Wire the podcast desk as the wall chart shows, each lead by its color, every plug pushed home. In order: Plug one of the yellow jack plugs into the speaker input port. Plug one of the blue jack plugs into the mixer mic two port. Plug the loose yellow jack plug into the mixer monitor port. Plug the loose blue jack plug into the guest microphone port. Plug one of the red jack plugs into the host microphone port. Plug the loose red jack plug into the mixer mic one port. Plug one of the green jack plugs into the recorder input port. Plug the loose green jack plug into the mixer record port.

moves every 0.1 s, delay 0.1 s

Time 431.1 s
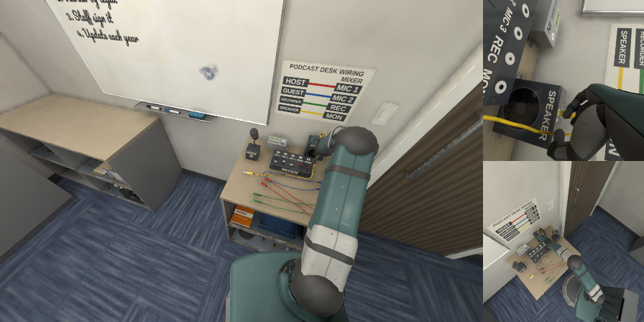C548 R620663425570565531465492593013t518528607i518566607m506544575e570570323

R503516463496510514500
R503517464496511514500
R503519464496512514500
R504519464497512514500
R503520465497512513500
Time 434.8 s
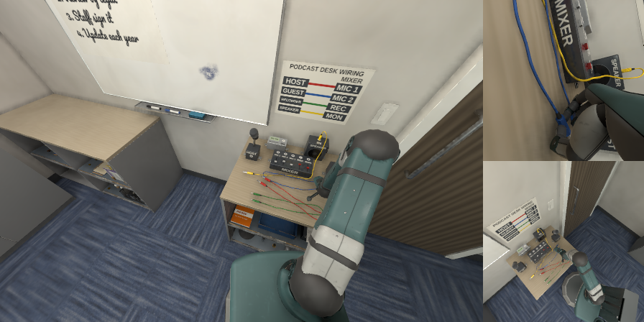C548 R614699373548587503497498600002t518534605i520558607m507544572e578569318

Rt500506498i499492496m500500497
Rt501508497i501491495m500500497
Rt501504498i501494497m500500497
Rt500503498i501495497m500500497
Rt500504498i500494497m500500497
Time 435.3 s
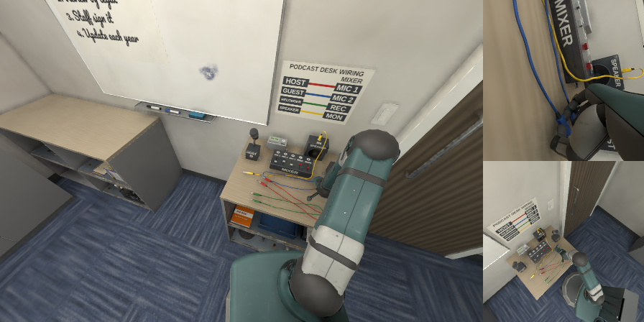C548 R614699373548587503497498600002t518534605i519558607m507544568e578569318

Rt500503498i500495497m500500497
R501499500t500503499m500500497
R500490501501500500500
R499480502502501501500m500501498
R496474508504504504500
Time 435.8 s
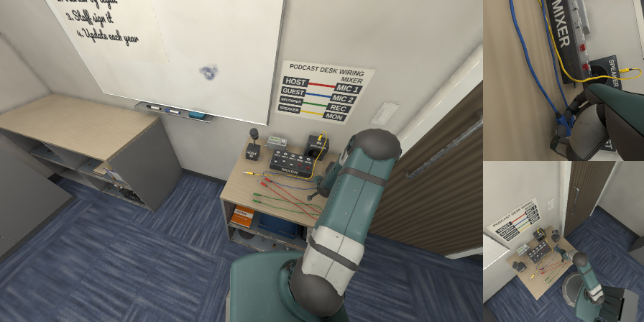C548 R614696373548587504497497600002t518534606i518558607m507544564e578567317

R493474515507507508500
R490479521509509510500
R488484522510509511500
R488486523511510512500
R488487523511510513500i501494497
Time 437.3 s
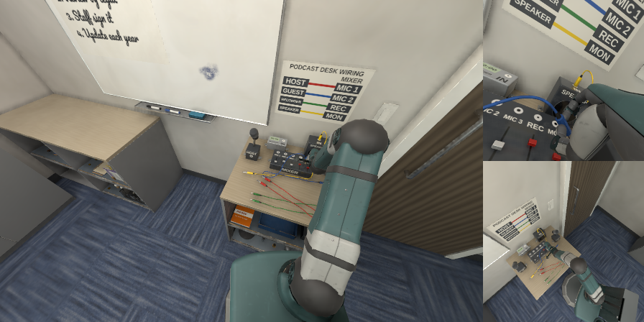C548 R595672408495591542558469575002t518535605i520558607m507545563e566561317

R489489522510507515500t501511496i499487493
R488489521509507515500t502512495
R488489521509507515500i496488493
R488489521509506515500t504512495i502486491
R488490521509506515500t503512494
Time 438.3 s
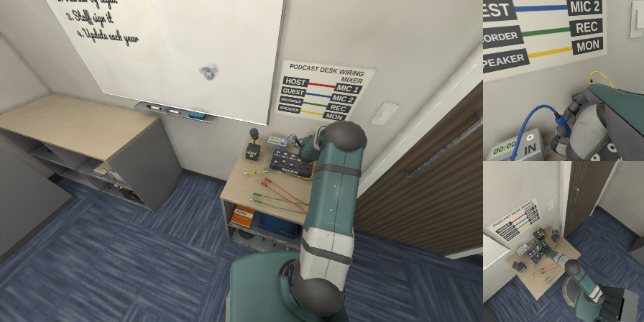C548 R581659432464559573587492549002t518534606i518557608m507545563e561566323

R492501515506504512500
R495506509503502507500
R498506504502501503500
hold
hold
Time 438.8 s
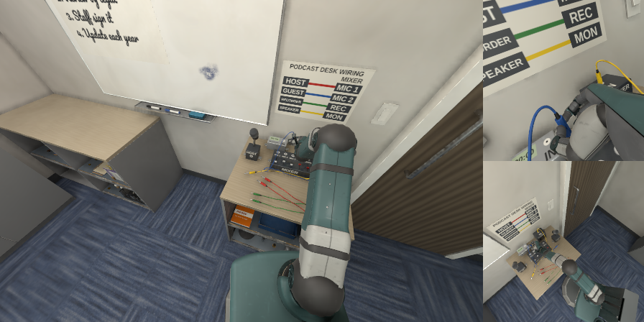C548 R578660438460547579590502545003t518534606i518557608m507545563e560571327

hold
R495508497502500501500
R491517494505500501500
R487524492507499501500
R486527491508499501500
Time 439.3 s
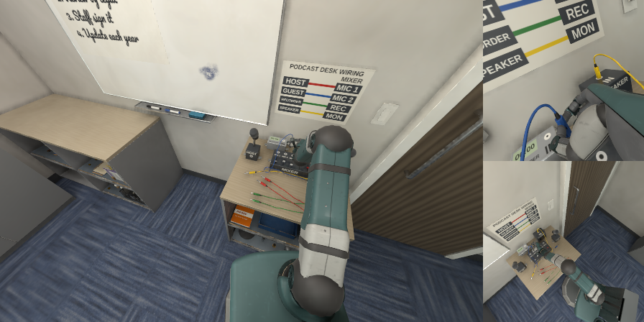C548 R575665437459543581589501545002t518534606i518557608m507545563e560573329

R490525493507499501500
R495519497504500501500
R498511499
R499503500
hold
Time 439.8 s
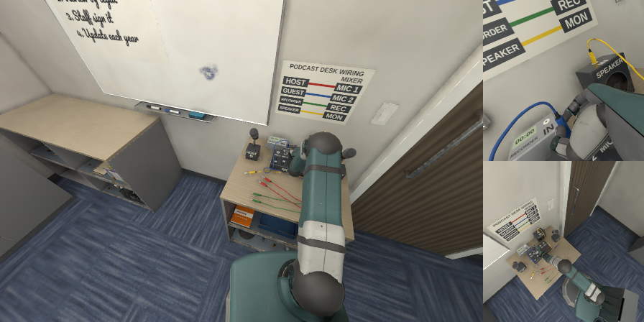C548 R571674434458535584589498545003t518534606i518557608m507545563e559583334

hold
hold
hold
hold
R500503501499500499500
R500506501499499498500
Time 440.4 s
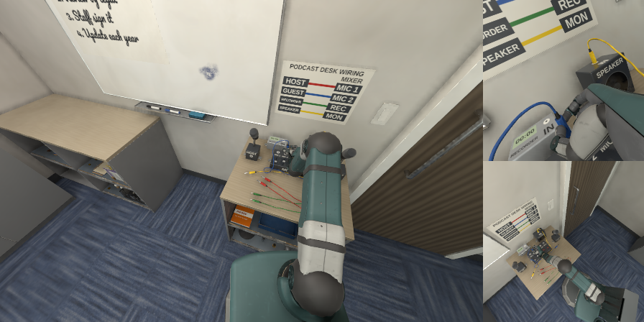C548 R571674435458536583589498546003t518534606i518557608m507545563e559583334

R500506501
R500504502500500499500
R500504501
R500505500
hold
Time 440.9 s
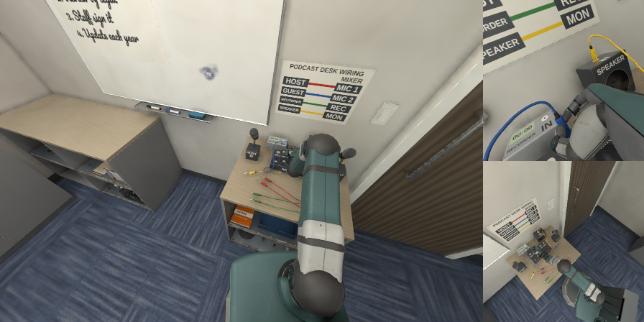C548 R571677435458537583589497546003t518534607i518557608m507545563e559585335

hold
hold
hold
R500502499498499497500t500507497i502492495
R500504499497498495500t500511495i503488492
R500506499496498495500t500513494i503487491
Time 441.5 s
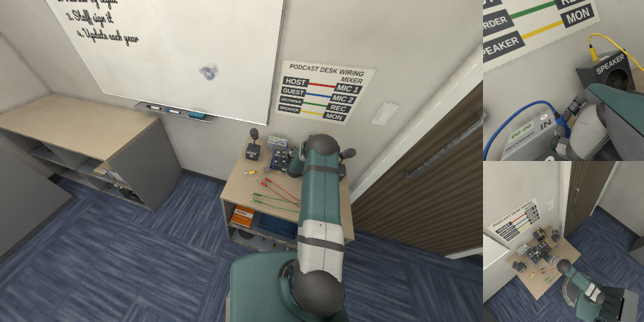C548 R571678435458539582588496547002t519534606i518557608m507545563e559585335

R500508499496499496500t500515492i503485489
R500511498498499497500t501518490i504483488
R500512499t501520489i504481486
R500513499499500500500t501522487i504479484
R500516499t501524485i505477482
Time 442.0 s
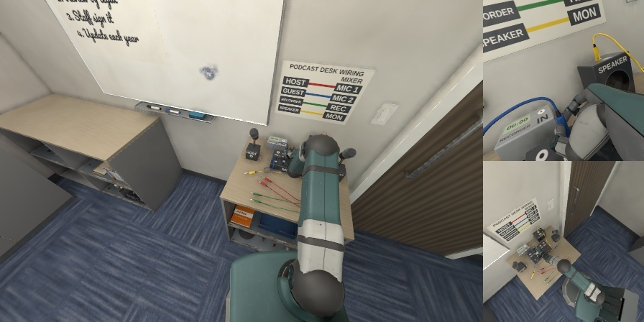C548 R571681435459544580587492549002t520534606i519557607m507545563e560586336

R499518499
R499516499
Rt501524484i505477483
R500513499
hold
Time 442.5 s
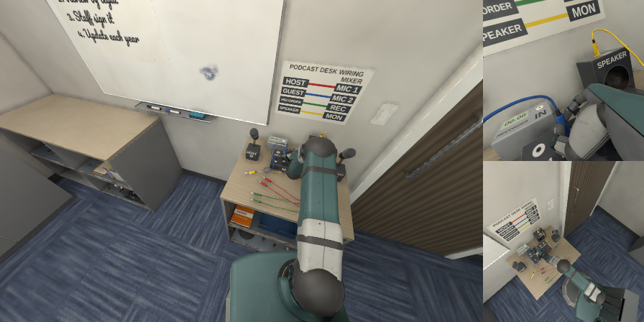C548 R571684435459544580587491549001t521535606i519557607m507545563e560589338

hold
hold
R500507499
R500504499
R500501499
R499498499
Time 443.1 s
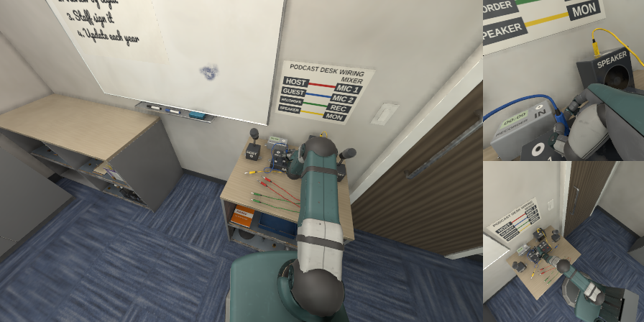C548 R572684435460545580587491549001t522535605i519557608m507545563e560589337

R499498499
R500498500
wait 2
Rt500513493i503487492
Rt501500500i500499500
Rt500498500i500502500
Rt500496500i499504500
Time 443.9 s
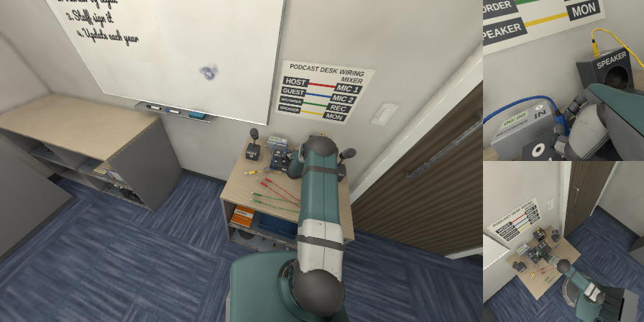C548 R571684434459545579587492549002t521535606i518557609m507545563e560588336

Rt499492501i499510499m500499503
Rt497491501i499509499m500499507
Rt497496500i500505499m500498507
Rt497501499m500499507
R501497495i500499500m500500505
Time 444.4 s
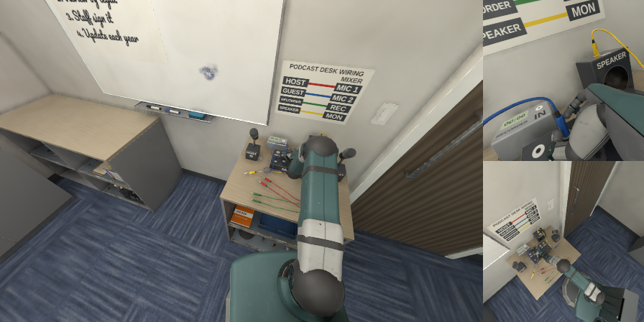C548 R571684434459545579587493549016t519525607i517567608m507543568e560588336

R505491487500501500500i500499500m500501504
R505485478498501498500
R500480471494499494500
R494480467491496490500
R489482466488494488500
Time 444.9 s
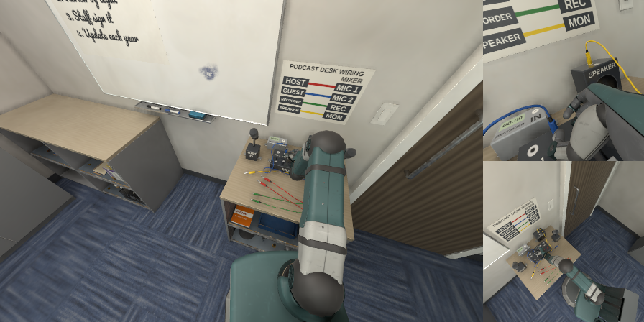C548 R573678426461550578587491549013t517528606i517566608m507544574e560578331

R485483468487492488500
R483484469487491488500
R482487471488490488500
R480490476488489489500
R477495482488488490500
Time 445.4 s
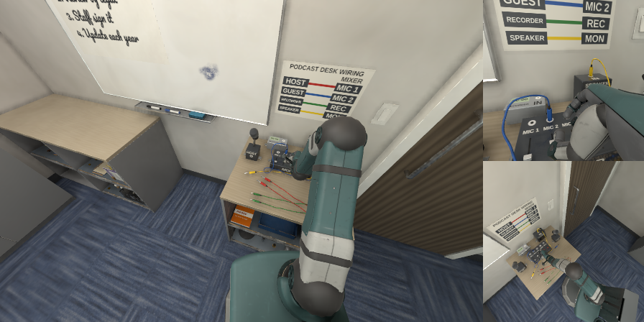C548 R566670408466573559576485563012t517528606i517566608m507544574e556559318

R474500488489487490500
R472504493490486490500
R469508497490486491500
R468511501491486491500
R466514504492485491500
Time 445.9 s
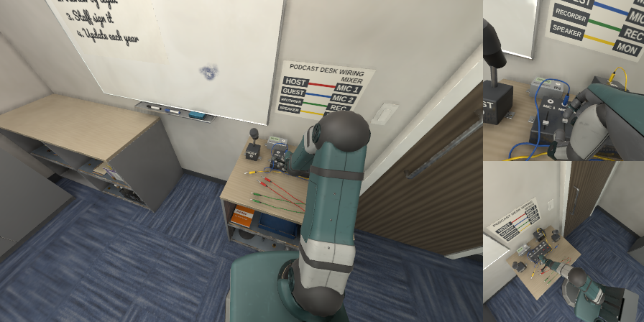C548 R553671400470589535556486582012t517528606i517566608m507544574e550554313

R465515506492485492500
R465515506492485492500
R466514505493485492500
R466515505494485492500
R471513504495487493500
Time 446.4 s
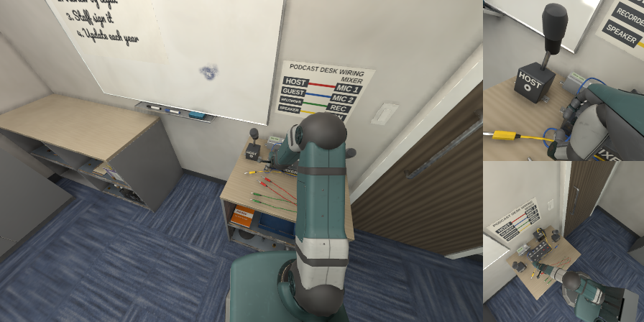C548 R535679402478597514528493596012t517528606i517566608m507544574e543558318

R478509503496490495500
R486505501497494497500
R494502501
hold
hold
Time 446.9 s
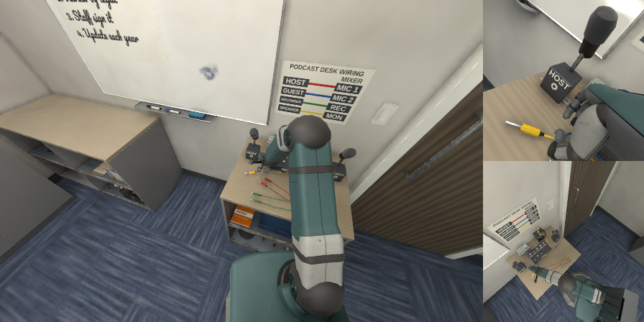C548 R526684403485599504512498599012t517528606i517566608m507544574e538561321

hold
hold
hold
R499500500
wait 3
R498503500501502502500t500497500i500503500
